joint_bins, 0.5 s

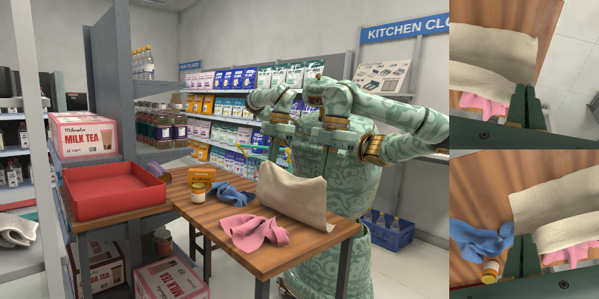R joints 145 -6 -99 67 -99 109 -145, 565 85 164, 16 -1 -99, -1 100 -1, 1. L joints 142 55 -93 102 149 -125 93, 563 288 166, 16 0 -99, 0 100 0, 2. Torso joints 104. Base. Camera 1200 712 374, -56 -80 -20, -82 57 2

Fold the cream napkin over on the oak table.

155 128 137 130 121 143 125 0 159 130 130 131 145 115 139 9 128 128 128 128
